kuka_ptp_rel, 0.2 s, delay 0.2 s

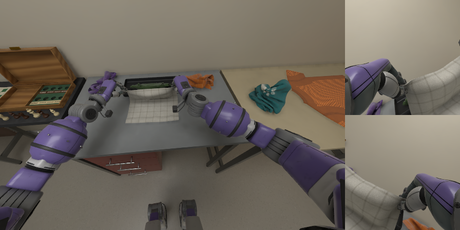R joints 57 33 -59 99 -23 -40 77, 611 -56 927, 63 21 -75, 74 14 66, 0, tips 15 42 125, 24 48 125, 8 52 126, -10 43 55. L joints 37 39 -22 94 51 -13 1, 611 205 926, 60 -36 -72, -73 13 -67, 0, tips 16 -43 124, 23 -50 126, 6 -42 123, -10 -44 55. Torso joints 465. Base. Head -5 55. Camera 143 -6 1341, 57 -5 -82, -9 -100 0

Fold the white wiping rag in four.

R: PTP_REL {A1 -3.16, A2 0.20, A3 0.62, A4 1.18, A5 -5.12, A6 0.13, A7 2.28}
L: PTP_REL {A1 -3.52, A2 -0.52, A3 1.30, A4 1.39, A5 -1.48, A6 2.57, A7 -0.76}
